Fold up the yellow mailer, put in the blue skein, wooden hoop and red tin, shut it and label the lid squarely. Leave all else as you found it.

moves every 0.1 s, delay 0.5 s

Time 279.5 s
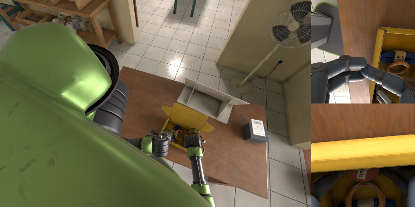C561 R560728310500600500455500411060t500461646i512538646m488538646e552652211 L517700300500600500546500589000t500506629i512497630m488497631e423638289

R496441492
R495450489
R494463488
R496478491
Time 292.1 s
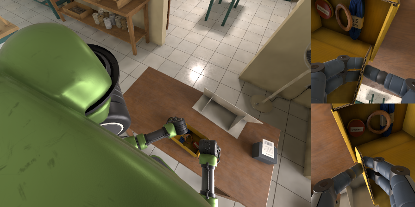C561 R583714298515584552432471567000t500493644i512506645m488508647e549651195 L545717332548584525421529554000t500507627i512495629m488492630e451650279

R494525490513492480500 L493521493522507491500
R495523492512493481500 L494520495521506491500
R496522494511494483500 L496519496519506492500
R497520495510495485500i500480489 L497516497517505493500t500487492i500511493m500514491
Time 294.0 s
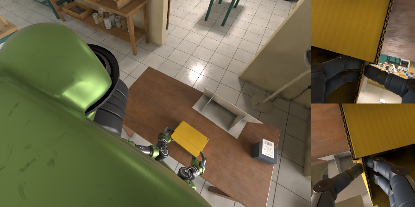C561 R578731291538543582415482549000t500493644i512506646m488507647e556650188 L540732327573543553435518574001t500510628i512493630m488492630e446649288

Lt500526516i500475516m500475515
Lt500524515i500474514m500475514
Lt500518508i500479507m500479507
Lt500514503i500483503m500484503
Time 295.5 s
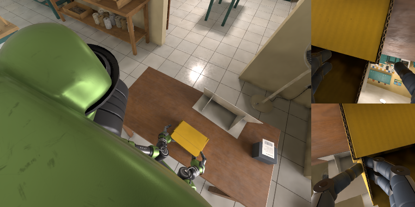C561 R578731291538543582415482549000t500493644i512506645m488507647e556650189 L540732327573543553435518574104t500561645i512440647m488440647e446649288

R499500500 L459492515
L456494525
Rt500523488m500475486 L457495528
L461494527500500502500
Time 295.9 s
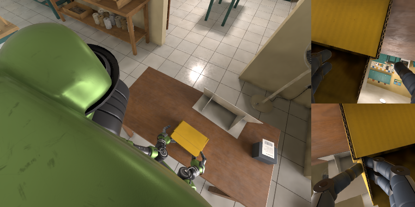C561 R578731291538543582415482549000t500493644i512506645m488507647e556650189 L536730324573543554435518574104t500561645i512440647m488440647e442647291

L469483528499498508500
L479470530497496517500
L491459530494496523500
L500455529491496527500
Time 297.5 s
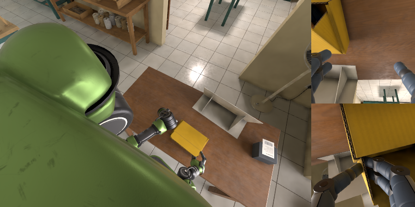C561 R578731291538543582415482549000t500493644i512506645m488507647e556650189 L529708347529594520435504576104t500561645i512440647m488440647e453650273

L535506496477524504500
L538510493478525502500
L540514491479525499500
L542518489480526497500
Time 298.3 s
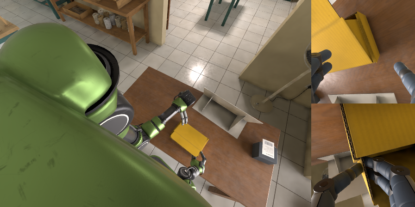C561 R578731291538543582415482549000t500493644i512506645m488507647e556650188 L549709345508592462471538588104t500561645i512440647m488440647e483651295

L516530484494509497500
L507530485
L500524488
L497517490
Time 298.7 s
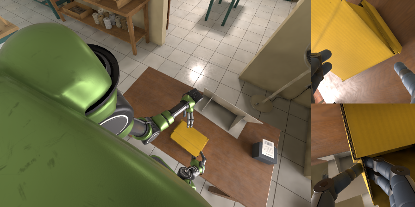C561 R578731291538543582415482549000t500493644i512506645m488507647e556650188 L561716340498583445497555583104t500561645i512440647m488440647e495648304

L497510494
hold
hold
Rt500522488m500474485 L499500499
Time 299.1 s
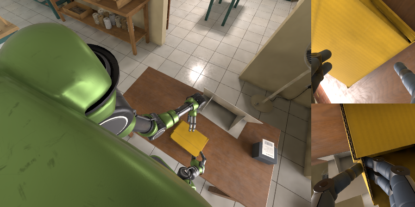C561 R578731291538543582415482549000t500493644i512506645m488507647e556650188 L565725335495580440505560580104t500561645i512440647m488440647e499646306

hold
hold
Rt500513495i500487494m500485493
Rt500501500i500499500m500498500
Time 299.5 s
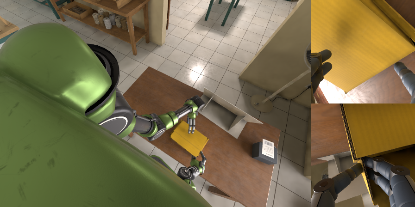C561 R578731291538543582415482549000t500493644i512506645m488507647e556650188 L565728334495580441505560580104t500561645i512440647m488440647e499646306

Rt500499500i500501500m500501500
Rt500498500i500503500m500502500
Rt500497499i500503499m500503499
Rt500493500i500507500m500507499
Rt500492500
Rt500494501i500505501
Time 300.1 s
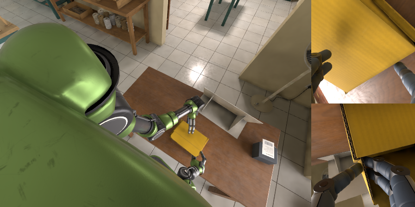C561 R578731291538543582415482549000t500491645i512507646m488509648e556650188 L565728334496580441505560580104t500561645i512440647m488440647e499646306

Rt500498501i500503501m500502500
hold
R498498498
R495496494
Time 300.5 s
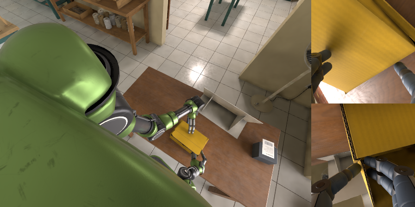C561 R578731291538543582415482549011t500485645i512513646m488514647e556650188 L565728334496580441505560580104t500561645i512440647m488440647e499646305

R492493489
R488490483
R492488476
R506490469
R522493463
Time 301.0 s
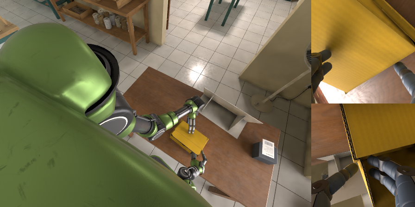C561 R578730291538543582415482549015t500483646i512515647m488516647e556650188 L565728334496580441505560580104t500561645i512440647m488440647e499646305

R536495458
R533492461498500502500 L499500499502500499500
R517483471492499507500 L498501498504500496500
R493474488486498513500 L496503496509500492500
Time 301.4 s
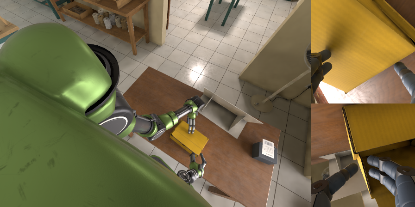C561 R575727285538543582415482549015t500483646i512515647m488516647e560648182 L565728334496580441505560580104t500561645i512440647m488440647e499646305

R469470507480496519500 L493507493515500487500
R451473520476495523500 L492510491521500483500
R440480527473493525500 L491512491524500480500i500501500
R435488530472493527500 L492512491524500481500
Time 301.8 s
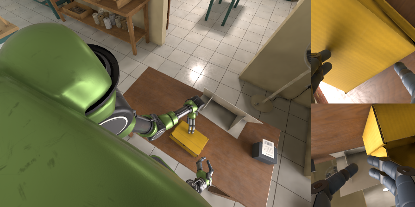C561 R585725273537546581415482549015t500483646i512515647m488516647e554643169 L565728334496581442506558581104t500561645i512439647m488440647e498647305

R433495530471492527500 L493509493520500484500i500502500
R435502530472493527500 L495507494514500488500
R441510527474493525500
R451515523478494521500 L498503498504501496500
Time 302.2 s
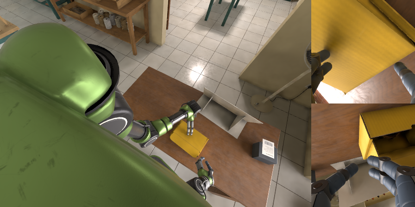C561 R575718277523569569418475551015t500483646i512515647m488516647e555642168 L564730333509590457513542590105t500561645i512438646m488440647e486651296

R464515517483496516500
R476511511488497510500 Li500501501
R487506506
L499500498501500500500i500502501
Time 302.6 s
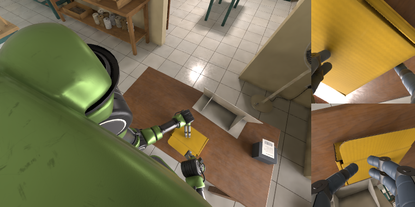C561 R555718285497588547422469554015t500483646i512515647m488516647e555649184 L563733332522594472517524595104t500561645i512440646m488440647e476652289

R497501500499500501500
Li500502501
hold
hold
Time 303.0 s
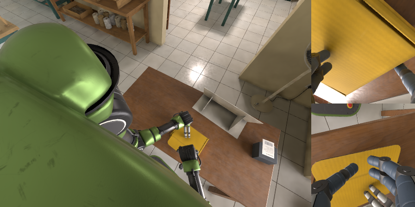C561 R546722289483593533424466556015t500483646i512515647m488516647e553651196 L563733331523594473518523596105t500561645i512439646m488440647e475652288

R499504499t500505500i500495500m500495500
R499509498
R498517498t500506500i500494500m500495500
R498523497t500506500i500494500m500495500 Li500501500
R497523498t500506500i500494500m500495500
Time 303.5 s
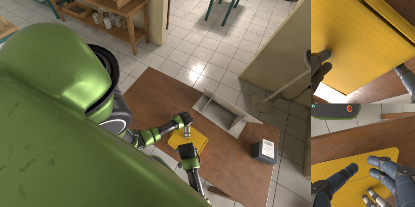C561 R545723289482593532424466556015t500483646i512515647m488516647e553652197 L563733331523594474518523596104t500561645i512440647m488440647e475652288

R498521497t500505500i500494500m500495500
R498518498m500494500 L498501498501500499500
R498517498t500507497i500494498m500494498 L497500497502500499500
R499518499t500514493i500488494m500489495
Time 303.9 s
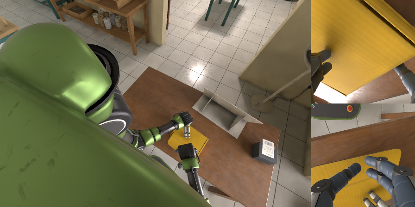C561 R545727289482593532424466556004t500489646i512510647m488511647e553652198 L563733331523594474518523596104t500561645i512440647m488440647e475652288

R500519500t500517491i500486493m500487493 L497500497501500500500i500500499
R502519503t500521486i500481489m500482490 L498501498500500500500
R505519504t500521487 L499501499499500501500
R506517506t500520487i500481490 L500501500499500501500i500501501
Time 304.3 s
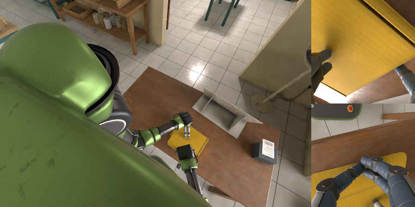C561 R544733289482593532424466556000t500495645i512505647m488505647e553652199 L562733331523594474518522596104t500561645i512440647m488440647e474652288

R508515507t500521486i500480489m500481490 L500500500498501502500
R508512507 L500500500498501502500
R507508507m500481490 L500499500498500502500i500502501
R505505505t500517489i500483491m500483492 L500498500i500501500
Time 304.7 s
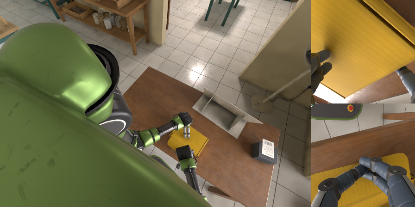C561 R545738290482593532424466556000t500501642i512502645m488503645e553652201 L562733331523594474518522596105t500561645i512439645m488440647e474652288

R502502503500501500500t500515491i500485492m500486493
R498499498t500509494i500491495m500491496 L499500499501500500500i500499500
R494495494t500504497i500495497m500496498 L499501498502500498500t500497501i500499500
R492490491t500499499i500499499m500500501 L499502498503500498500
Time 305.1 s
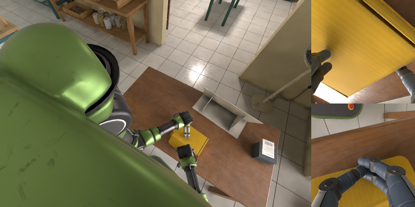C561 R547742291482593532424466556000t500502642i512500645m488502644e552652204 L562733331521594472518525595106t500563645i512440647m488440647e475652288

R491487490t500496502i500502501m500503502 L499501498503500497500t500496501
R490486488t500497501m500503501
R488486486 L499500499500500499500t500495501
R485482481i500501500 L500498500497500503500
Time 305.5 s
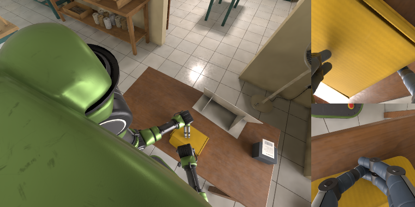C561 R547741291482593532425466557000t500500642i512501645m488502645e552652204 L562733331521594472518524595107t500564645i512440647m488440647e475652288

R483476480t500497501 L502495502492500507500i500501500
R487469484i500502500 L504491504485500513500
R492466491 L506488507478500519500
R497468496 L508486509473500523500t500499500
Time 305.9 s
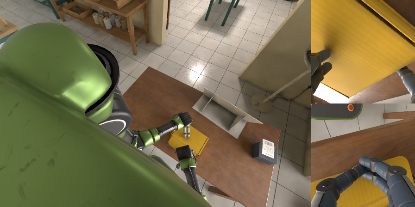C561 R544738288482593532425466557000t500498643i512503646m488505646e553652199 L562733330523594474519522596105t500562646i512439646m488440647e474652287

R500473500 L509485511471500524500
R500483500 L508487510474501521500t500500499
Ri500502501 L506489508480501516500t500501500
R499496499t500497501 L503492504487500510500t500502500
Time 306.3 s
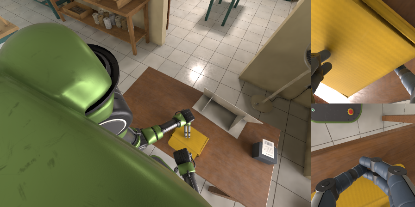C561 R540730283482593532425466557000t500497642i512503646m488505646e555651194 L563732332513592463515535592103t500560646i512439646m488440647e482652292

Lt500502500
hold
Rt500497501 L500498499500500501500
L500499500
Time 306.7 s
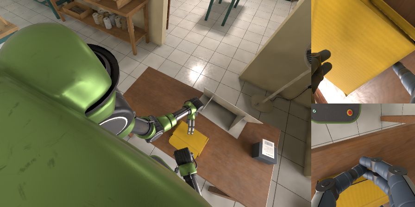C561 R539723283482593532425466557000t500497642i512503646m488505646e555651192 L564728334493578438504562578102t500559646i512439646m488440647e500645306

Ri500502500
R500501500t500498500
R502504500500498500500i500501500 L498500500500499500500
R505508500500497500500t500504498i500497499m500497499 L497500500500497500500
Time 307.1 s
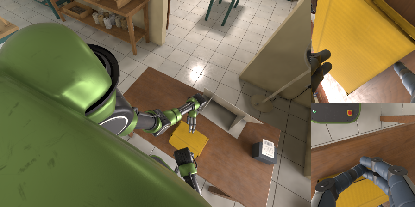C561 R539723283482593532425466557000t500496643i512504646m488505646e555651192 L565727334490574434501567575104t500561646i512439646m488440647e505643310

R509512502500496500500t500515492i500488494m500488494 L496499500500496500500
R511513506500496500500t500523485i500480489m500481490 L496499500500496500500
R513510510t500517490i500485492m500485493 L497499500500497500500
R513506513t500508495i500492496m500492496
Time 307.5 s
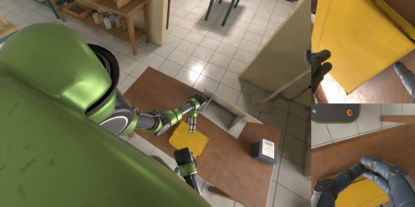C561 R540723283482593532425466556000t500494643i512505646m488506646e555651192 L565727334490575434501566575104t500561646i512439646m488440647e505643310

R513502515t500501500i500498499m500498499
R512500516t500495503i500503502m500503502
R512499517t500494503i500504502m500504502
R512499518 Lt500497501
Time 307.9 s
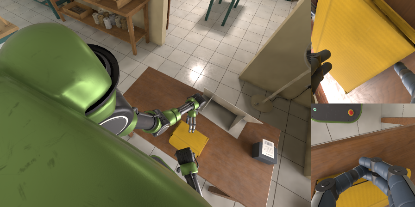C561 R543727285480593531423466553000t500501639i512501644m488502644e554651193 L564727335492575434498566575104t500561646i512439646m488440647e504644310

R512500519m500503501 Lt500495501
R513501519
R512502519 Lt500493502
R512503518 Lt500493502
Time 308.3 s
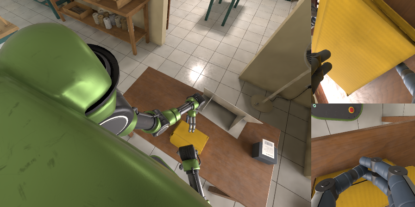C561 R547727289480593530422466553000t500498641i512504646m488503645e552652197 L564726335493575434498566575108t500565645i512439646m488440647e503644310

R511504517i500499500 Lt500492502
R511504516
R509503513 Lt500492502
R507502511
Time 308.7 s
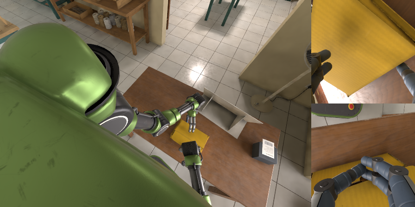C561 R550728294480593531422466553000t500496642i512505647m488503645e551652202 L564726335493575434498566575108t500565645i512439646m488440647e503644310

R504501507 Lt500493501
hold
hold
R500499502
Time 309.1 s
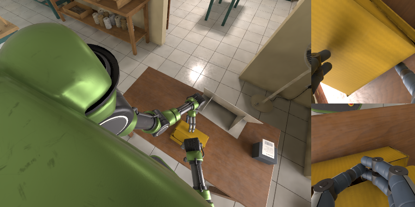C561 R554729298480593530422466553000t500495642i512505647m488503645e551652205 L564727335493575434498566575106t500563645i512439646m488440647e503644309

Ri500499499
Lt500496501
hold
Ri500499500 L500500498500500499500
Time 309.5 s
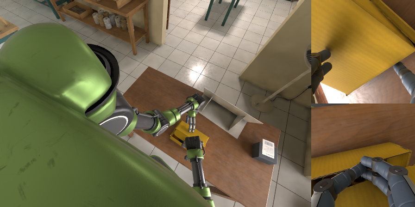C561 R555730300480593531422466553000t500495642i512505647m488503645e551652208 L564727335493575434497566575103t500560646i512439646m488440647e503644309

R501499502501498500500 L499501497504499497500t500497501
R502499502i500498500 L497503496508498494500
R503499502500497500500 L495505494514498490500t500498500
R500498501 L493508491519498486500i500502501
R494497493 L492510489523499483500t500501499
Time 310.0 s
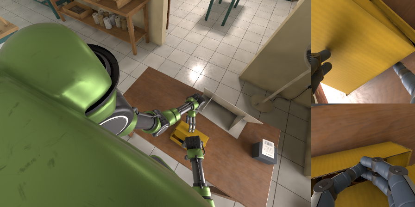C561 R555730300480593531422466553000t500495642i512504646m488503645e551652208 L564727335493575434497566575103t500560646i512439646m488440647e503644310

R487496483t500501500m500501500 L492511488525499482500t500503500i500504502
R480487472t500510495i500491495m500492496 L492511489526500482500t500504500
R476477467t500519489i500483491m500484492 L493512490526500482500i500505501
R480477471t500521486i500481489m500482490 L494510491523501483500
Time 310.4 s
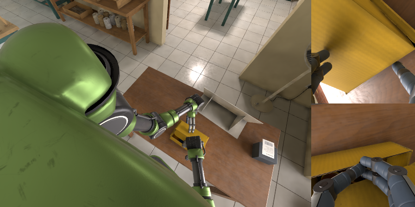C561 R556730300479593530421466551000t500494643i512504647m488505646e551652208 L564727335499580440500560580102t500558646i512437646m488440647e496648303

R486482481t500513492i500487493m500488494 L495509493519501486500
R493490490t500505498i500493497m500495498 L497508495
Rt500499501i500499500m500500501 L498507497507500494500
Rt500494503i500503502m500504502 L499506499
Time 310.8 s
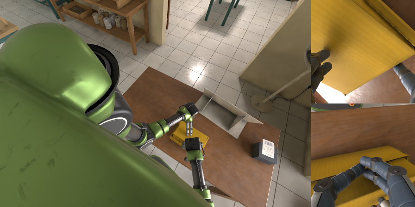C561 R552728296479593530421466551000t500497642i512502646m488504645e551652202 L562731332514591462508537592105t500561646i512438647m488440647e480652291

Rt500495502i500502501
Li500502501
L499504498502500500500
hold
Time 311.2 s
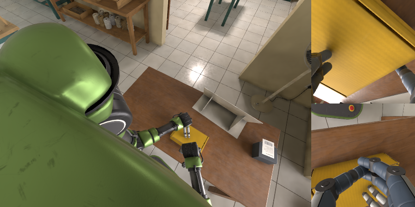C561 R548723290480593530421466551000t500499641i512501645m488502645e552652198 L562734332527594479512518598104t500562646i512441647m488440647e472652287

Li500503502
Rm500499500
hold
hold
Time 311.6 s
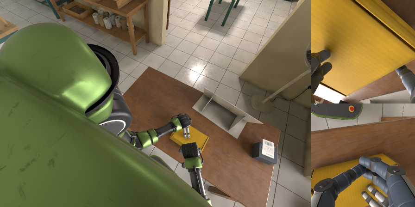C561 R548723290479593530421466551000t500496642i512502646m488505646e552652197 L562734332529593479512518598105t500562646i512439646m488440647e472652286

L500500498
L500495500i500504502
L500487502
L498477505i500503501
Rm500499499 L491465508i500500499
L483456510i500498499
L479453510i500497499
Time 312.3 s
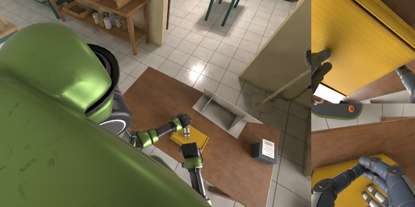C561 R548723290479593530421466551000t500495642i512503646m488505646e552652197 L562734332528594479512518598105t500562646i512439647m488440647e472652286

Rm500499500 L479455509
L482464507
L487474506
L492485503
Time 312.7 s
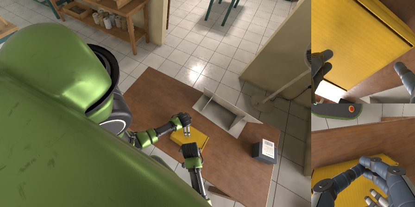C561 R548723290479593530421466551000t500495642i512503647m488505646e552652197 L560727333528594481512516598104t500562646i512442648m488440647e468652284

hold
Rt500500501
Ri500499500
hold
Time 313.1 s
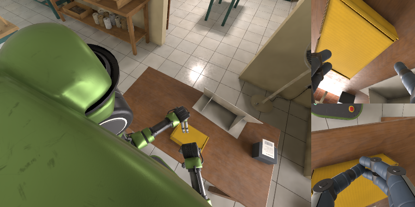C561 R548723290479593530421466551000t500495642i512503647m488504646e552652197 L555714336529594481512516598105t500562646i512440647m488440647e465652281

hold
Ri500499499
B501496507
B504488518
